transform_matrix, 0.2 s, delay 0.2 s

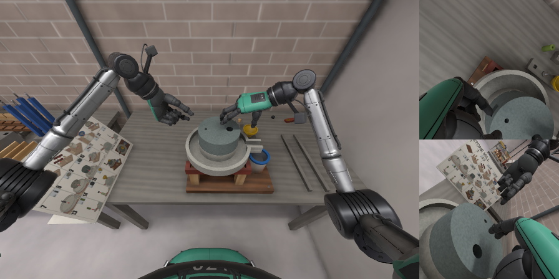R 510 -105 310, 26 21 -94, -1 98 21, 96, tips 15 -12 123, 23 106 124, 7 106 126, -10 40 66, -21 39 59. L 509 75 345, -4 -86 -50, -40 -45 80, 13, tips 15 -27 124, 15 -68 125, 7 -43 74, -10 -40 66, -22 -39 59. Base. Head 0 42. Camera 114 0 636, 69 0 -72, 0 -100 0
right matrix: -0.965 -0.012 0.263 0.510 0.044 0.977 0.207 -0.105 -0.260 0.212 -0.942 0.310; gripper: 0.096; thumb: 0.015 -0.012 0.123; index: 0.023 0.106 0.124; middle: 0.007 0.106 0.126; ring: -0.010 0.040 0.066; little: -0.021 0.039 0.059
left matrix: 0.916 -0.400 -0.044 0.509 -0.237 -0.447 -0.863 0.075 0.325 0.800 -0.504 0.345; gripper: 0.013; thumb: 0.015 -0.027 0.124; index: 0.015 -0.068 0.125; middle: 0.007 -0.043 0.074; ring: -0.010 -0.040 0.066; little: -0.022 -0.039 0.059
base: 0.000 0.000 0.000
head: -0.001 0.734

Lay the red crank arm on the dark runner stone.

right matrix: -0.965 -0.013 0.263 0.510 0.044 0.977 0.207 -0.105 -0.260 0.212 -0.942 0.311; index: 0.023 0.106 0.125; little: -0.021 0.039 0.060
left matrix: 0.791 -0.600 -0.120 0.502 -0.394 -0.350 -0.850 0.104 0.468 0.720 -0.513 0.386; gripper: 0.014; index: 0.015 -0.067 0.126; little: -0.021 -0.039 0.059
head: 0.002 0.734
